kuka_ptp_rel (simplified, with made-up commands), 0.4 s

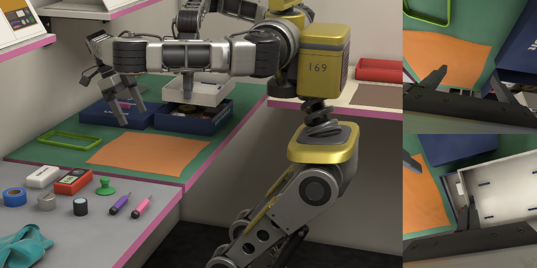R joints 100 13 -94 115 98 -87 102, 306 8 99, 2 -4 -100, 0 -100 4, 2. L joints 93 32 -98 84 -67 99 -131, 416 147 70, -43 0 -90, -5 -100 3, 101. Torso joints 327. Base. Camera -311 1713 639, 30 -89 -34, -95 -32 0

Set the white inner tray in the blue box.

R: PTP_REL {A1 0.06, A2 -7.24, A3 -0.66, A4 -6.43, A5 -0.58, A6 0.40, A7 0.85}
R: GRIP(3.3)
L: PTP_REL {A1 1.06, A2 4.03, A3 -1.25, A4 -6.15, A5 -10.76, A6 -7.47, A7 -12.30}
SET_torso({t1 1.5})
